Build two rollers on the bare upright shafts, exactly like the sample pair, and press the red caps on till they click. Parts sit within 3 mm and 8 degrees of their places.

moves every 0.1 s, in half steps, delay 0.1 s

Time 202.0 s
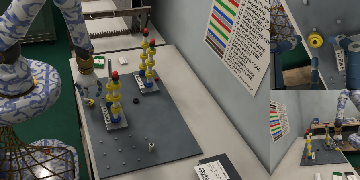C542 R459712474500600500585500448062t500460647i534520647m466520647e441573457

R499520503t500505500m504498500
R500530500t500505500i496498500m504497500
R499532498t500505500i496498500m504497500
R502526499499500498500t500505500i496498500m504498500
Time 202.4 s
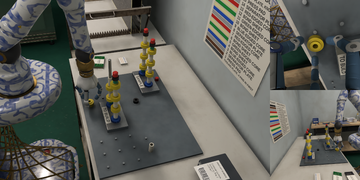C542 R458718474499600500585501448050t500467647i529517647m471516647e445576462

R502516499t500505500i496498500m504498500
R500508500t500505500i496498500m504498500
Rt500505500i496498500m504498500
Rt500505500i496498500m504498500
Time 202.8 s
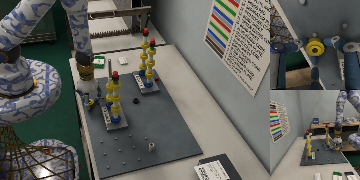C542 R459721474500600500585500448039t500474647i524514647m476514647e447578466

Rt500505500i496498500m504498500
Rt500501500i496497500m500499500
Rt500503499i497498499m504497499
Rt500507497i492495496m509494496
Rt500511495i489493494m513493494
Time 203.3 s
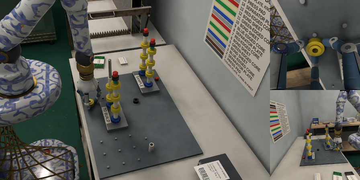C542 R459721474500600500585500448035t500476647i522513647m477513647e447578466

Rt500509497i491495496m510495496
Rt500508497
R500496500m509494496
R501474502500502500500
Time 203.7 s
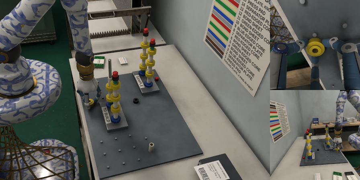C542 R459721474500600500585500448033t500476647i521513646m478513646e446578466

R502448504500506500500
R508422509500514500500
R513406516500522500500t500510496i490493495m511493495e427452435
R514400518501530502500t500511496i488492495m513492495e418454456
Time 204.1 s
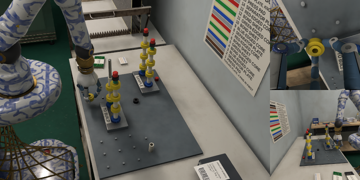C542 R460708476501600499581499442033t500476647i521513646m478513646e434568454

R513400516503534501500t500511495m513492494e416458481
R512404517503536501500
R510408513501536502500
R509412511501536502500t500511496i488492494
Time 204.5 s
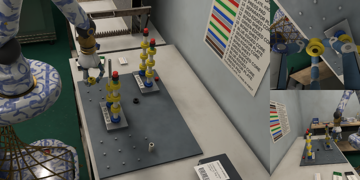C542 R462686479501600500564499423033t500477646i521513646m478513646e415560454

R509414507501536502500
R510414502501536502500
R510416502500536500500
R512414497500536500500
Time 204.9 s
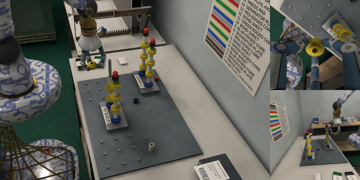C542 R464668480500600500542500409033t500477646i521513646m478513646e400557459

R518414490500536500500
R529416481501536502500
R541424474501534502500
R556442463500532500500
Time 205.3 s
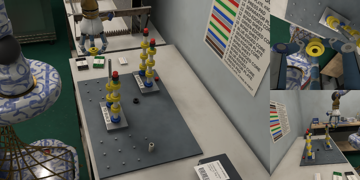C542 R469649478500600500516500401033t500477646i521512646m478513646e396556461

R564466456500528500500
R559496460500522500500
R546518470500516500500
R527530482499510498500
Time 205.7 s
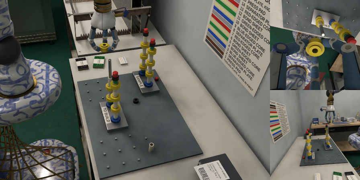C542 R481644470500600500498500400033t500477646i521512646m478513646e406558455

R512532493499506498500t500510496i491493496m510492495
R502518499i489492495m512492494
R500506500i491493496m511493495
hold
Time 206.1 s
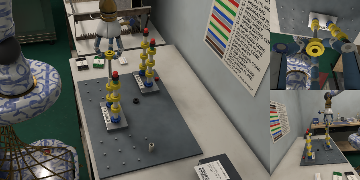C542 R484649468500600500494500400033t500476646i521512646m478513646e409558454

hold
Ri490493496
R500502500
R499508498
R499510498
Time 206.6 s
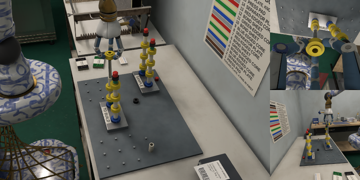C542 R484650468500600500494500400033t500476646i522512646m478513646e409558454

R500510500
R500510500m510492495
R502510499
R500510500
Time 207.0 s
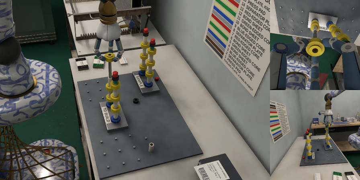C542 R483652468500600500494500400033t500476646i522512646m478513646e410558453

R500510500
R500510500
R500508500
R500506500
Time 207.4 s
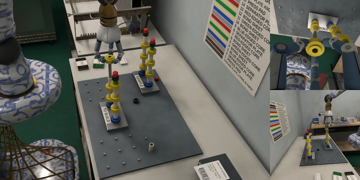C542 R484655468500600500494500400033t500476646i522512646m478513646e411559453

hold
hold
hold
R500510500t500511496i489493495m511491495
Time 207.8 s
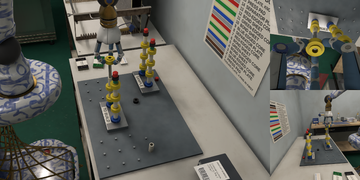C542 R484655468500600500494500400033t500476646i522512646m478513646e411559453

R500526500
R500544500i489492495e525508483
R500558500e533512480
R500560500t500512495i488492494m512491494
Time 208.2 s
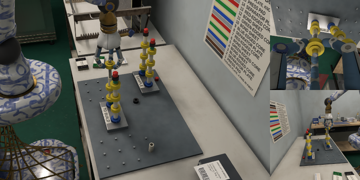C542 R484664468500600500494500400033t500476647i521512646m478512646e416560450

R500552500500500500500
R500536500
R500522500
hold
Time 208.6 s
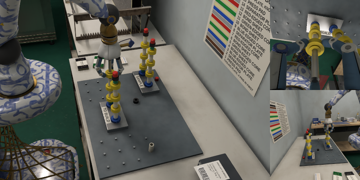C542 R484673468500600500494500400033t500476646i521512646m478512646e421562448

Ri489491495
hold
hold
R500500500t500506498i494496498m507496498
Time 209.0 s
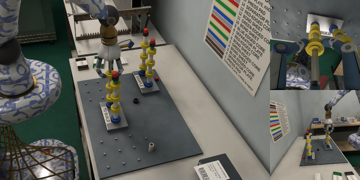C542 R484673468500600500494500400033t500476646i521512646m478512646e421562448

R500502500t500501500i499500500m500500501
Rt500499500i501500500m499500500
Rt500498500i501501500m499500500
R500494500t500498499i502501499m498501499
R500486500t500498499i502501499m498501499
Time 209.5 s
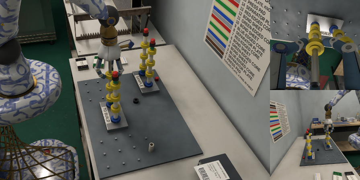C542 R484673468500600500494500400037t500474647i523514646m476513647e421562448

R500476500t500495500i504502500m496503500
R504464498m497502500
R518448490
R538436482t500498500
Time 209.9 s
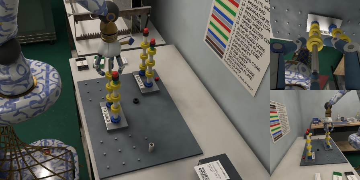C542 R484667467500600500494500400045t500469647i526515646m473515646e417561449

R562442476i501500500
R579458471
R590484466
R592510461e578544464
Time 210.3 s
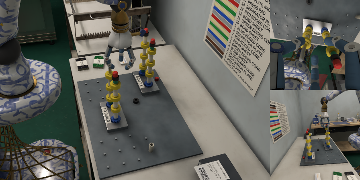C542 R499656462500600500494500400047t500468647i527516646m472516646e427565445

R584534451
R571550442
R553558432
R542562426497498499500
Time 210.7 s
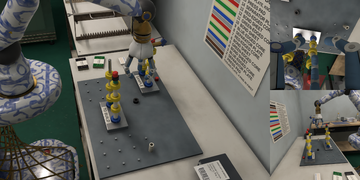C542 R515663451499600501494501400047t500468647i527516646m472516646e441576438

R534564421
R526566419e530544457
R521568417
R518570420
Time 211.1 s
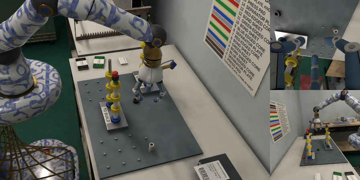C542 R523677433499600500494500400047t500468647i527516646m472516646e448586429

R516574426
R512578432
R511582443
R508584457
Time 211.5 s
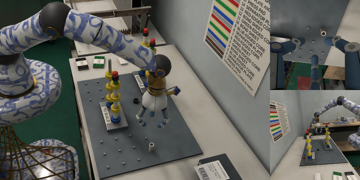C542 R526694418499600500494500400047t500468647i527516646m472516646e454597422

R504572474
R501554491499498498500e509530485
R499528498
R500510500
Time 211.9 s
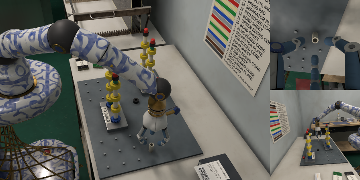C542 R527708413500600500495500400047t500468647i527516646m472516646e457605419

hold
hold
R498504501t500503500i498499500m502499500
R499512503t500505500i496498500m504498500
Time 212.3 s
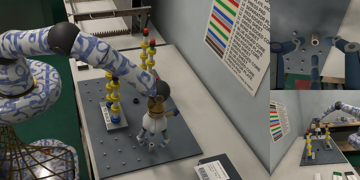C542 R527709413500600500495500400047t500468647i527516646m472516646e457605419

R501518502t500505500
R500522500t500505500i497498500m504498500
R500524500t500505500i497498500m504498500
R500524500t500505500i497498500m504498500
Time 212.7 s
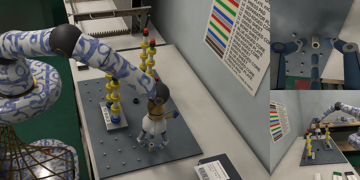C542 R527713413500600500495500400037t500474647i523513646m477513646e458607419

R500518500t500505500i497498500m504498500
R499510498t500505500i496498500m504498500
Rt500505500m504498500
R500502500t500505500i496498500m504498500
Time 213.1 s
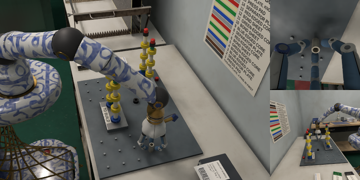C542 R527716413500600500495500400026t500481647i519511646m481511646e459609419

Rt500505500i496498500m504498500
Rt500505500m504498500
Rt500505500i496498500m504498500
Rt500505500i496498500m504497500
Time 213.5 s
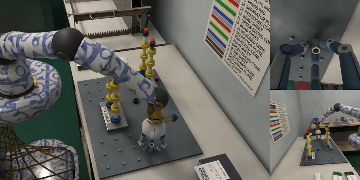C542 R527716413500600500495500400016t500487647i516509646m485509647e459609419

Rt500502499i498499499m502498499
Rt500505497i493496496m508495496
Rt500509494i488493493m513493492
Rt500510494i487492493m514492492
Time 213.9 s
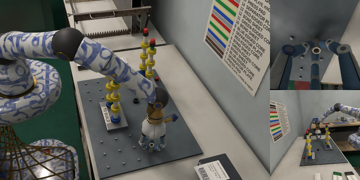C542 R527716413500600500495500400013t500488646i514509646m487508647e459609419

R500494500
R499470503i487493493m512493493
R494440507m512494493
R487416521
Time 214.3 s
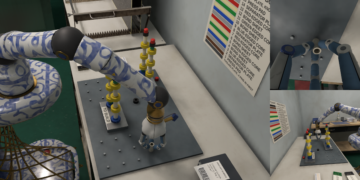C542 R527712414500600500495500400012t500489646i515508646m487507646e457604420

R480404535
R473402544e460428519
R469406550e457432521
R466408553
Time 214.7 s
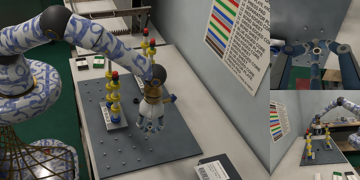C542 R522692421501600499495499400012t500489645i515508646m487507646e449588424

R466410558501502502500
R464410559
R463410557
R462410558
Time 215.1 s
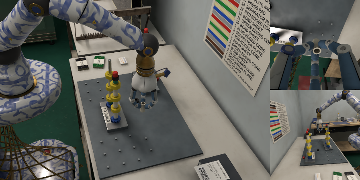C542 R514672434501600499494499400012t500489645i515508646m487507646e438575433

R462412558e448458531
R459414557
R456416556
R450418562503502501500
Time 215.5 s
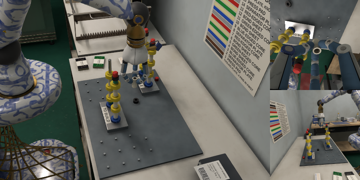C542 R505654446501600499494499400012t500489645i515508646m487507646e426566441

R445426565t500508496i486493492m513495493
R438442568
R434462569
R440490563
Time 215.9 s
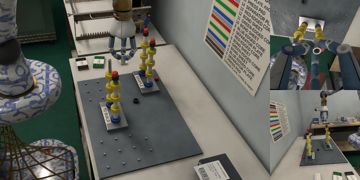C542 R493640460501600499493500400012t500489646i515508646m488508646e411559451

R449516550
R469530530
R488532512
R496520502
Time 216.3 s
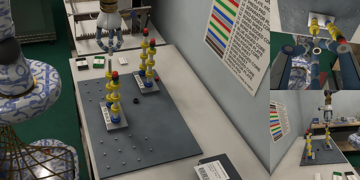C542 R484643469501600499493500400012t500489646i515508646m488508646e407558455

R500506500
hold
hold
hold
R499504498
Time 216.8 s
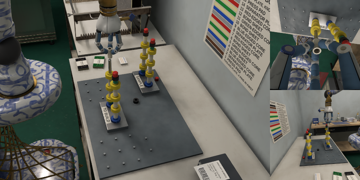C542 R483645469500600500493500400012t500489646i515508646m488508646e407558454

R501510497
R501512497
R500510500
R498510501
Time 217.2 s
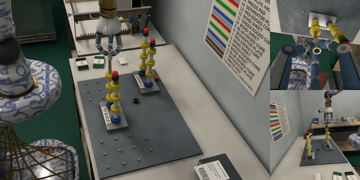C542 R484647468500600500493500400012t500489646i515508646m488508646e408558454

R500510500i485494492
R500510500
R500510500
R500510500
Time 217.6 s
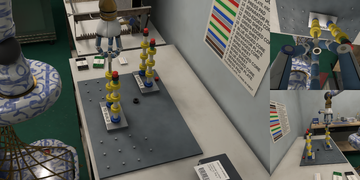C542 R483649468500600500493500400012t500489645i514508646m488508646e409558454

R500510500
R500506500
hold
hold
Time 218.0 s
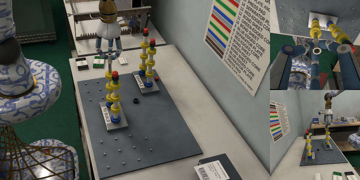C542 R483651468500600500493500400012t500489645i514508646m487508646e409559453

R500508500t501507497
R500518500
R500530500
R500538500
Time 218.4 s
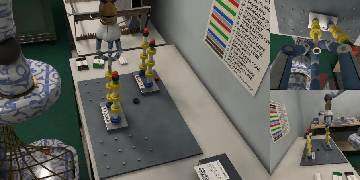C542 R483655468500600500493500400012t500489646i514508646m487508646e411559453

R500540500
R500536500e522506484
R500526500e516504487
R501514497
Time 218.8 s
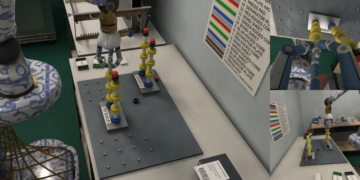C542 R483662468500600500493500400012t500489646i514508646m487508646e415560450

R500504500500500500500
hold
hold
R500500500t500504498i492497496m507497497
R500502500t500501500i499500500m501500500
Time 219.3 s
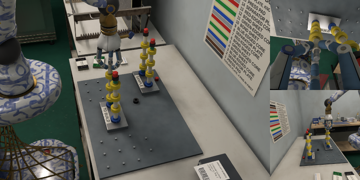C542 R483663469500600500493500400012t500489646i514508646m487508646e415560450

Rt500499500i501500500m499500500
Rt500498500i501501500m499501500
R499494498t500498499i501501499m499501499
R499488498t500497500i502501500m498501500
